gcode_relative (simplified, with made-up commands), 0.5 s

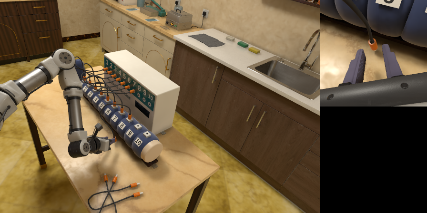R 679 -42 860, 80 32 -50, 47 -86 20, 30. Base. Camera 267 -742 1687, 58 56 -59, 75 -64 13

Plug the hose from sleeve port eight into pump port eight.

G91 G1 X14.1 Y-1.7 Z-10.4 A-0.6 B1.2 C14.9 S29.8
